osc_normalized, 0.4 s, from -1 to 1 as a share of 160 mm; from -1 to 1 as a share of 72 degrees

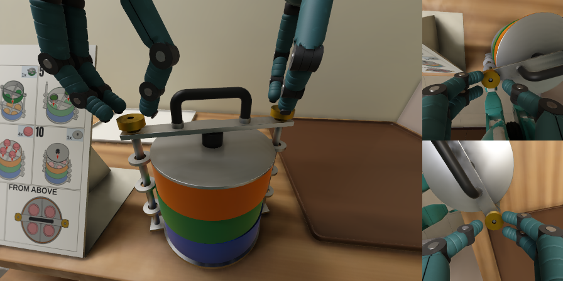R 399 -93 206, -1 4 -100, 96 -29 -3, 25, tips 0 -22 145, 12 21 146, -12 21 146. L 370 82 207, 1 -5 -100, -15 -99 5, 25, tips 0 22 146, 12 -20 146, -12 -20 146. Base. Head -1 30. Camera 199 -1 260, 87 -1 -50, -1 -100 0

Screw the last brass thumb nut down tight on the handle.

[-0.001, -0.008, -0.003, 0.002, -0.012, 0.307, 0.61, 0.000, 0.000, 0.000, 0.000, 0.000, 0.000, 0.000, 0.000, 0.000, 0.010, 0.000, 0.000, -0.005, 0.034, 0.651, 0.60, 0.000, 0.000, 0.000, 0.000, -0.006, 0.001, 0.000, 0.000, 0.000, 0.000, 0.000, 0.000, 0.000, 0.000]
